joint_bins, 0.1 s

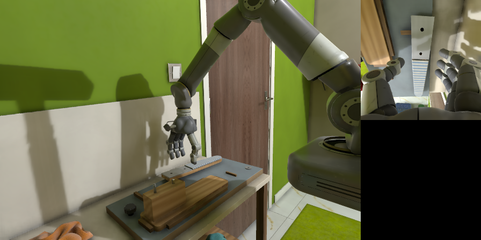R joints -17 32 -5 103 -7 52 -4, 588 136 108, 0 4 -100, 100 -2 0, 83, tips 0 -54 176, 30 52 178, 0 52 178, -30 52 178. Torso joints 717. Camera -69 685 426, 76 -62 -18, -64 -77 -6

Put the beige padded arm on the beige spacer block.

128 129 128 129 129 126 128 123 128 128 128 128 127 128 128 127 128 128 127 128 128
